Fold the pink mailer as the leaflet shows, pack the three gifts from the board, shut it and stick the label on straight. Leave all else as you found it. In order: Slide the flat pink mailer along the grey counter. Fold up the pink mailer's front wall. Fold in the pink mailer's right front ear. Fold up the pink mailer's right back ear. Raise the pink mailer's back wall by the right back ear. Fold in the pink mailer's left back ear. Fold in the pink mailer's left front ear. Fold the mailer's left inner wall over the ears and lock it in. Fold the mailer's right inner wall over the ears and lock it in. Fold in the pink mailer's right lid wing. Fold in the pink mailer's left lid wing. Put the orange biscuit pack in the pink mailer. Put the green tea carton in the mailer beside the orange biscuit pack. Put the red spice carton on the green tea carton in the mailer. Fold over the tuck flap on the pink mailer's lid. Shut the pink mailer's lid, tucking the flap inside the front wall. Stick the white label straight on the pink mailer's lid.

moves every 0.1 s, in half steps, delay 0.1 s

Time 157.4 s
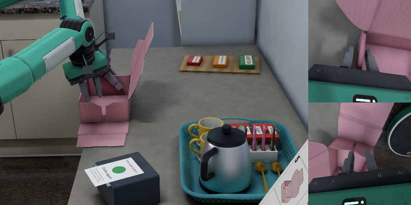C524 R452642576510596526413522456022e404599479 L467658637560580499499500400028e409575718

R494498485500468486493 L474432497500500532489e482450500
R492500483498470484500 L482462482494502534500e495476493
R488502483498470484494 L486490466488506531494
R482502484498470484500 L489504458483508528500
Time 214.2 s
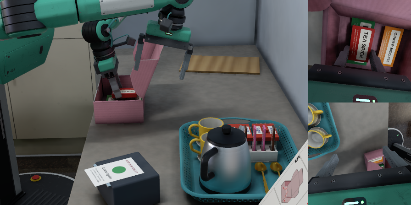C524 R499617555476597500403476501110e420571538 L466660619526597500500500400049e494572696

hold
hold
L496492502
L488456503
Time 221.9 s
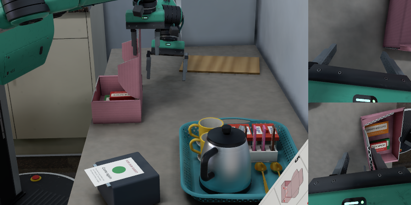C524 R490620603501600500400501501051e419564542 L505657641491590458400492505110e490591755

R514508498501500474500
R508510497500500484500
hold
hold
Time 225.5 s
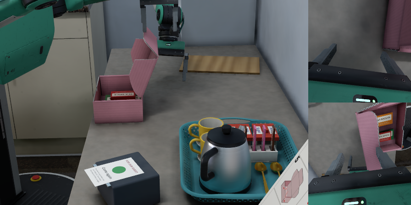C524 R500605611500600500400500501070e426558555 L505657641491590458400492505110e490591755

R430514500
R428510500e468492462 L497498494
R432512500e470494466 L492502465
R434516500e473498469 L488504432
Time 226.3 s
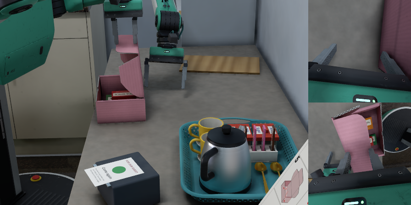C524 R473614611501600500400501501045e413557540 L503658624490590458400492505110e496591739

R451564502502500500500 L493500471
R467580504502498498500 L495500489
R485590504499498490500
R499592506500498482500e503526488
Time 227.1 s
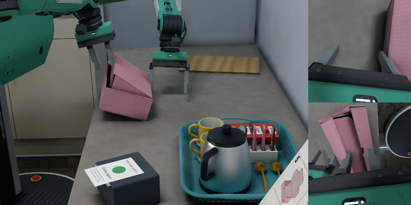C524 R458633611526597499403526503038e405560530 L506659618492590458400494505097e497591732

R523522507
hold
hold
hold
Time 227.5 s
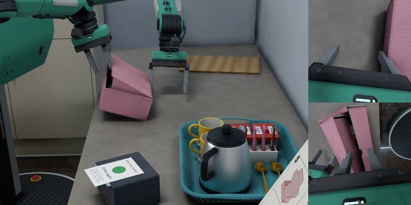C524 R457634611528596499404528502038e405560529 L506659618493591458400494505097e497591732

R525518507502498500500
R525518507
hold
L498498502
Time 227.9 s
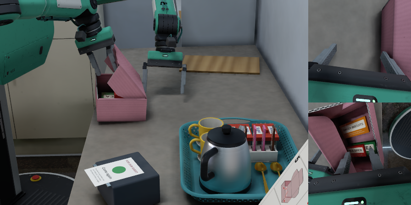C524 R460637612528596500404528502044e407562530 L501658617491590458400493505109e497590732

hold
hold
hold
R484490500 L504498500500500500494
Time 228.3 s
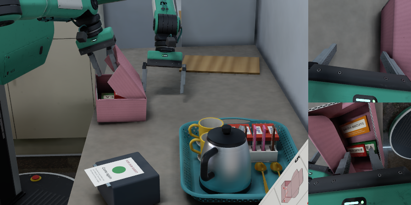C524 R460637612528596500404528501044e407562530 L501658617491590458400492505110e497590732

R466478500 L510498501
R458458501500500504500 L510498501500500500505
R462438502501500508497 L510500501
R476420501500500514500e476466501
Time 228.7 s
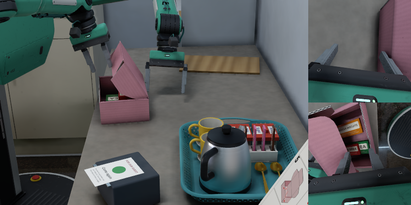C524 R455632612527596500404527501045e403559529 L503658617491590458400492505108e497590732

R490408499500500520510e485464510
R500410500499500526500e498472518 L498498500
R508422499501500530507
R524440499500500532500
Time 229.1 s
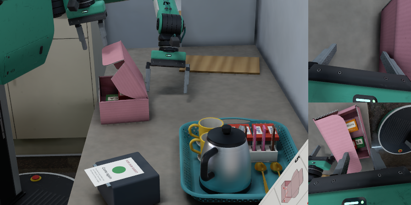C524 R452613612513599500401513501051e400552530 L504658617491590458400492505110e497591732

R545456497500500532506
R567472496500500532500
R575482493501500530500
R549490496500500518500
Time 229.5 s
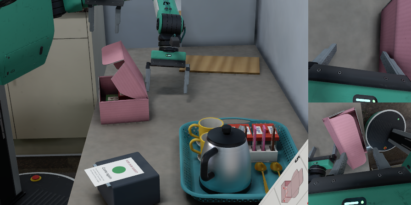C524 R461603611488599501401488501064e409552539 L504658617491590458400492505110e497591732

hold
hold
hold
hold
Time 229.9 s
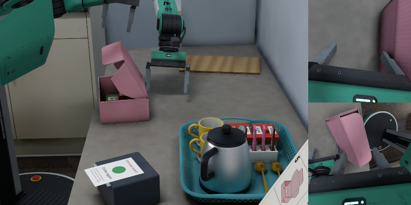C524 R468602611479598501402479501064e414554543 L504658617491590458400492505110e497591732

hold
R500500500 L500500500
L502502502
hold
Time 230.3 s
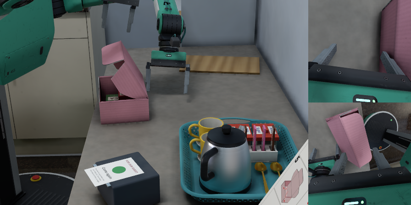C524 R468602611480598501402480501064e414554543 L504658617491590458400492505110e497591732

hold
R500504500500498502486 L498498500500498500500
R509530505499490510500e528516519 L495498506500486500500
R517556510498484518484 L493498509500478500500
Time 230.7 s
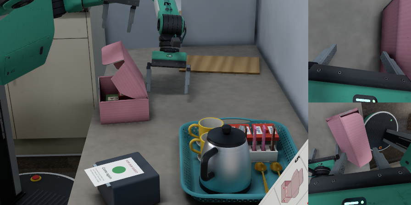C524 R468602611479598501402479500061e415554543 L505659617491590458400492504110e497591732

R515562510498484516500 L495498506500484500500
R506558505499490510500
R492550499
R482542498500498496500
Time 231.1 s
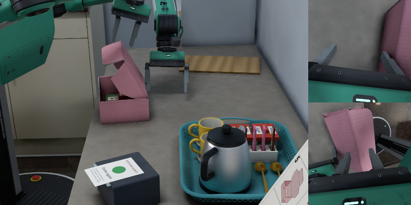C524 R472615612469595497406468491045e423561548 L504659618495590457401492493110e497589733

R476538497502498486500
R476534497503500476500
R480530498504500468500e466496460
R484528498504500466500e464494462
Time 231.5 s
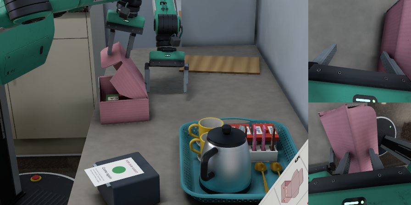C524 R468624612478597497403478490045e420564542 L504659618495590457401492493110e497589733

R486526498504500466500
R488526499504500464500
R490528499504500464500
R490530499504500466500
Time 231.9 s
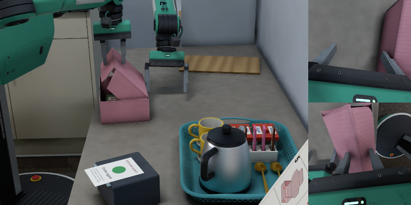C524 R465630612504600500401504489045e412563534 L504659618495590457401492493110e497590733

R488532499504500466500
R488532499503500470500
R492520501502500482500
hold
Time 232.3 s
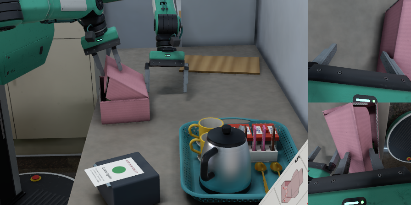C524 R463637611528596503405529490045e407565528 L504659618495590457401492493110e497590733

R500498500500500498497
R500498500
hold
hold
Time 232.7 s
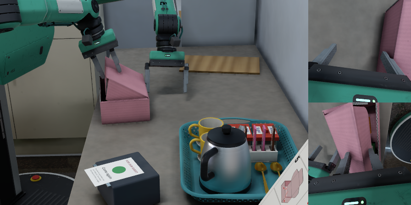C524 R463638611531595503406532490043e406565528 L504659618495590457401492493110e497590733

hold
hold
L498498502
hold
hold
L496498500
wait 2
R492512501501500494500
R486526500501500488508e495510489
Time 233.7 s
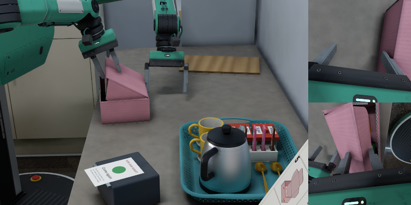C524 R463638611532595503406532490043e407565528 L504659618495590457401492493110e497590734

R478528499501498490500e493512487
R474524497501498494511e495514491
R474526497500500498500e497514492
R476528497
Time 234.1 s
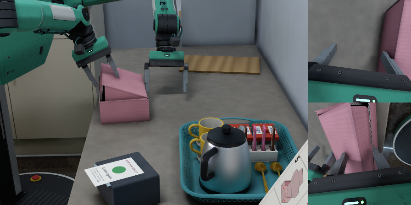C524 R458644611538592504408538490063e405567526 L504659618495590457401492494110e497590733

R482528500
R490530501
R494528499
R496520500
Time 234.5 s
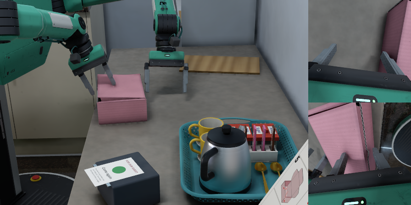C524 R456651611538592504408538490063e406571525 L504659618495590457401492493110e497590733

R496510500
hold
R498500500
hold
R498496500 L500492502
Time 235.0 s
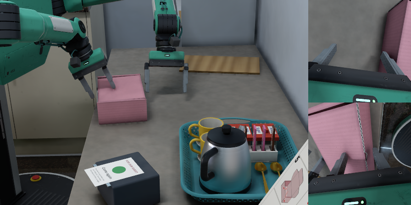C524 R455653611538592504408538490063e407573525 L504659618495590457401492493110e497590733

R490476501 L505470509
R486452500500502500490 L508446515e494478515
R494424501501502494500 L512438519500502500500e492472519
R504410500501502488494e466454496 L518442522500502498490
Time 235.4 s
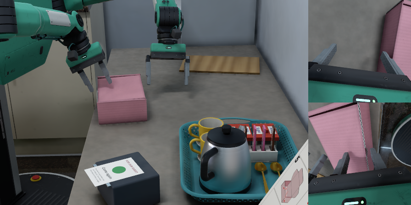C524 R454646611538592504408538491053e405570525 L506651621495590457401492494110e496587736

R506428499502500486500e468466494 L523450525500504498500
R507456495502500484495e475484489 L527452527500508498475
R504474486502500484500 L533456530500510498500
R501478478502500484496 L535456530500510498478
